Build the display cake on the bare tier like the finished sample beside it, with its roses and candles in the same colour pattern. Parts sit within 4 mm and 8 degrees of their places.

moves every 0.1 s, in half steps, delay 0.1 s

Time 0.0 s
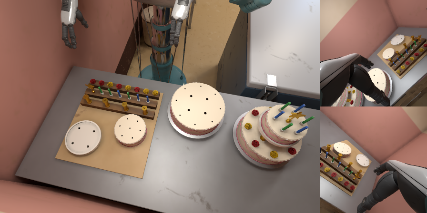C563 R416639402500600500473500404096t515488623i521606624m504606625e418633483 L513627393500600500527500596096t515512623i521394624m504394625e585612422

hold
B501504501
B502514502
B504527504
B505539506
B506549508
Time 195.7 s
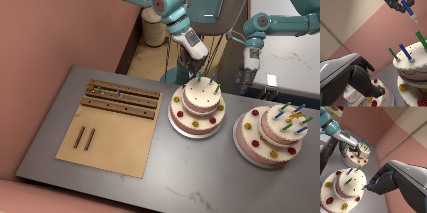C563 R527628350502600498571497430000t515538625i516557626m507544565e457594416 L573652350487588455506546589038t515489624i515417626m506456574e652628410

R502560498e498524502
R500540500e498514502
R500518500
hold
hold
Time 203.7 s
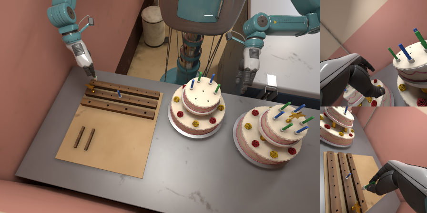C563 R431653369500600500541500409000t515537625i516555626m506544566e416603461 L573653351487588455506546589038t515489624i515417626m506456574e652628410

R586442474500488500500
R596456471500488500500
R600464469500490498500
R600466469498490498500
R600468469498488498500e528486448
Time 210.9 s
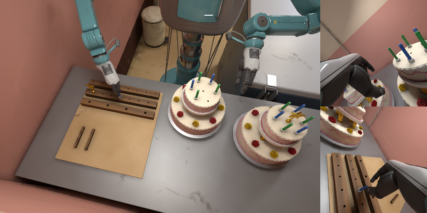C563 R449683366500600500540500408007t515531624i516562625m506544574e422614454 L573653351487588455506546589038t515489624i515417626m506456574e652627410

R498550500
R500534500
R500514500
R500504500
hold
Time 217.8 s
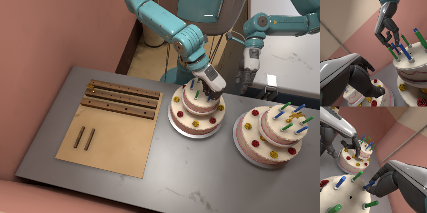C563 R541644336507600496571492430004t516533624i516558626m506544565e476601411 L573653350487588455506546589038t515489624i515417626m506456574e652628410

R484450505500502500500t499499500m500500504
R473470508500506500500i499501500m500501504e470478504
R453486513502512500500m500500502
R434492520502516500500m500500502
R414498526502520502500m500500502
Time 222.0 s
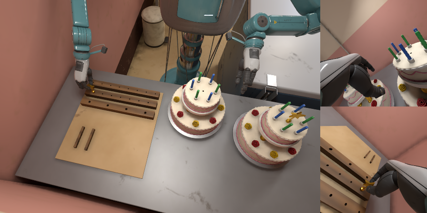C563 R415687373500600500471500404001t515535624i516557626m507543574e417611464 L573653350487588455506546589038t515489624i515417626m506456574e652628410

R500500500t500504500i501494499
Rt500504500
Rt500503499i500495498
R500498500t501507497i501492497m500500498
R500486500t501510496i502488496m500500497
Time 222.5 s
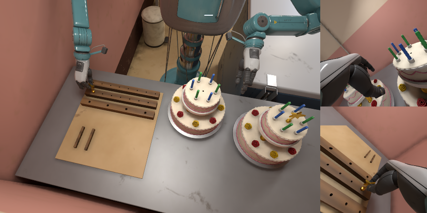C563 R415687373499600500471500404000t515537625i516553626m507543574e417611464 L573653350487588455506546589038t515489624i515417626m506456574e652628410

R500470500m500500497
R500446500m500500497e491472509
R500426500m500500497
R500406500i501490496m500500497
R502394500
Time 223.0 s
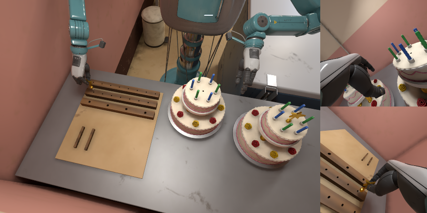C563 R415674373499600500471500404000t515537624i517552626m507544569e415605467 L573653350487588455506546589038t515489624i515417626m506456574e652628410

R510388499t501510497m500500497
R524392496
R549408489
R573426483500500500500m500500497e506480472
R594444478498500500500e508480465
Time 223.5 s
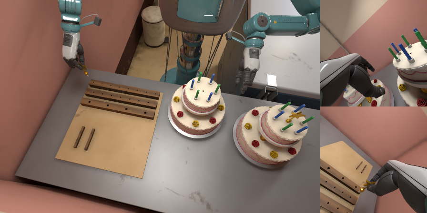C563 R423647372499600500471499404000t515537624i517552626m507544566e415598466 L573653351487588455506546588038t515489624i515417626m506456574e652627410

R604460479
R608468479t502510497m500501499
R606468477498500500500
R606468477
R608470477
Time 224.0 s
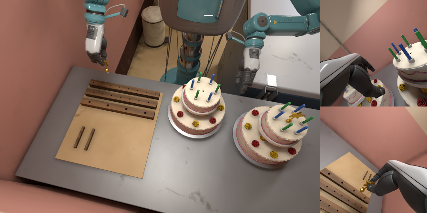C563 R450636366499600498471498404000t515537624i517552626m507544563e420595451 L573653350487588455506546589038t515489624i515417626m506456574e652628410

R608470477e541482431
R606468477498500500500
R606468477
R608468477498498500500
R608468477
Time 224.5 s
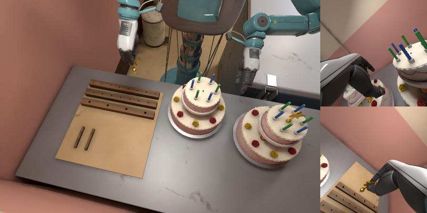C563 R479628360499600497471497404000t515537624i517552626m507545563e434591432 L573653351487588455506546588038t515489624i515417626m506456574e652627410

R606468479498500502500e575474437
R608470479e578472443
R608476477496500500500e584478448
R610482478e587484454
R610486478e595486458
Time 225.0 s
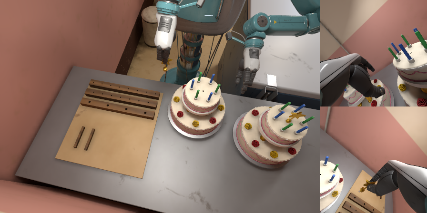C563 R507621354498600495471494404000t515537624i517552626m507545563e456585417 L573653350488588455506546589038t515489624i515417626m506456574e652627410

R610492478e603488463
R608498479498500500500e602494471
R593510482e590500480
R573526485e569504489
R543552491498498500500e539518493
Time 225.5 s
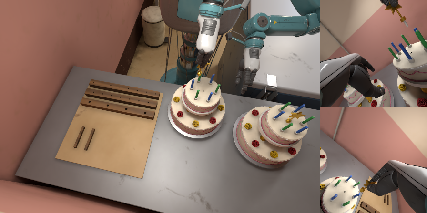C563 R535620348498600494471494404000t515537624i517552626m507545563e480584410 L573652350487588455506546589038t515489624i515417626m506456574e652628410

R518570495e512532495
R504562498498500500500e498532498
R500542500e496518500
R500520500e498508500
hold
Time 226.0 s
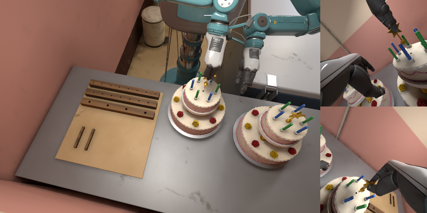C563 R539634347498600493471493404000t515537624i517552626m507545563e482590410 L573652350487588455506546588038t515489624i515417626m506456574e652627410

R498500500
hold
hold
R500504500
R500510498
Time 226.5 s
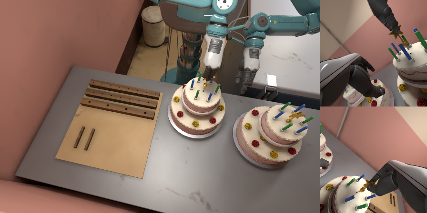C563 R538635347498600493471493404000t515537624i517552626m507545563e481590410 L573653351487588455506546589038t515489624i515417626m506456574e652628410

R500516498
R500520500
R500524500
R500526500
R500524500
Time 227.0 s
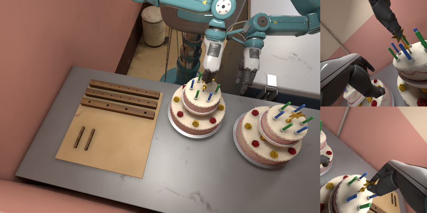C563 R538640347498600493472493404000t515537624i517552626m507545563e481593410 L573653351487588455506546589038t515489624i515417626m506456574e652628410

R500520500
R500512500
hold
hold
R500500500
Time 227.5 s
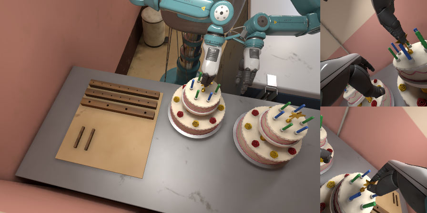C563 R538643347498600493471493404000t515537624i517552626m507545563e481595410 L573653350487588455506546589038t515489624i515417626m506456574e652628410

Rt502508498i501493498
Rt500503499i500498499
Rt500499500i500500499
Rt500498500i500501500
R500498500t500498500i500501500
R500486500t500498500i500502500 L506496498
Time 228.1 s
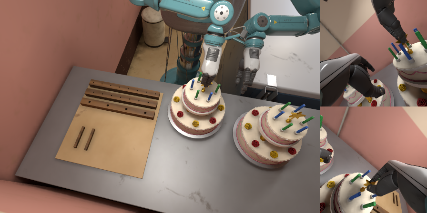C563 R538643347498600493471493404000t515536624i516554626m507545563e481595410 L573653350487588455506546589038t515489624i515417626m506456574e652628410

R498472500t500495500i499507500m500500502 L512490497
R494452506t500494500i499508500m500499505 L520482495
R489444511t500499500i499504500m500499504 L524478496
R487456515500496500500t500495500i499506500m500499507 L522480496
R481478519500492500500t500491500i499510500e466484506 L516486497
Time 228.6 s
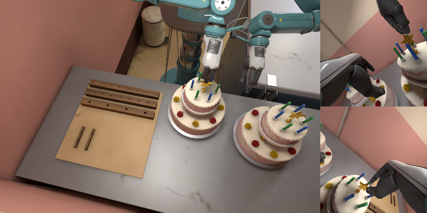C563 R537633349498600493472493404006t515531624i516561626m507544568e478590410 L577649350487588455506546588038t515489624i515417626m506456574e657623412

R470492528498486500500t500485500i500515500m499500505e445490510 L508494499
R455500539496480500500t500482500i500518500e421496519
R438504558494472500500t500486500i500515500m500500502 L500500500
R425508571494468502500
R416508578494468502500m500500501
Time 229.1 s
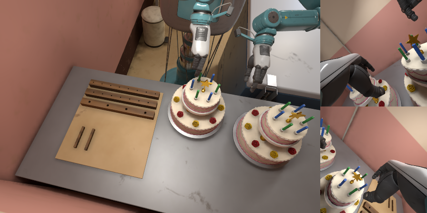C563 R525632359500599488490489401037t515511624i515582626m506543574e455589417 L579647349487588455506546589038t515489624i515417626m506456574e658622413

R416508578494468500500
R423508575496468500500e390506585
R431508567496470502500
R449506549498478502500
R468504530500488500500
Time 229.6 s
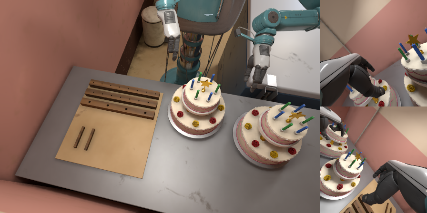C563 R505634379503598483518483403040t515509624i515584626m506543574e429592438 L579647349487588455506546588038t515489624i515417626m506456574e658622413

R485502511500494500500
hold
hold
R500500500
hold
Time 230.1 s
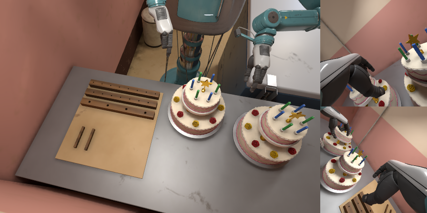C563 R502634381504598483522483404040t515509624i515584626m506543574e427592440 L579648349487588455506546589038t515489624i515417626m506456574e658622413

hold
hold
hold
hold
hold
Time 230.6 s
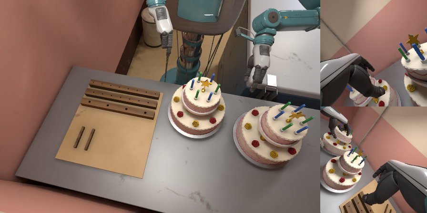C563 R502634381504598483522483404040t515509624i515584626m506543574e427592440 L579647349487588455506546589038t515489624i515417626m506456574e658622413

done
